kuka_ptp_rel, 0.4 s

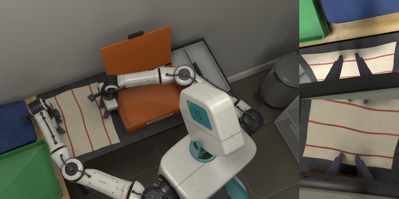R joints 94 -10 -105 48 -72 70 -17, 543 121 16, 6 19 -98, 96 -29 0, 45. L joints 83 33 -77 43 90 -93 -98, 604 321 16, -6 -17 -98, 96 -29 0, 45. Torso joints 270. Base. Camera -89 434 1636, 31 -29 -91, -63 -78 4

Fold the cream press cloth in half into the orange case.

R: PTP_REL {A1 -0.13, A2 -0.02, A3 -0.03, A4 -0.10, A5 -0.06, A6 -0.19, A7 -0.09}
R: GRIP(20.8)
L: PTP_REL {A1 -0.13, A2 0.02, A3 0.03, A4 0.07, A5 -0.06, A6 0.26, A7 -0.06}
L: GRIP(8.5)
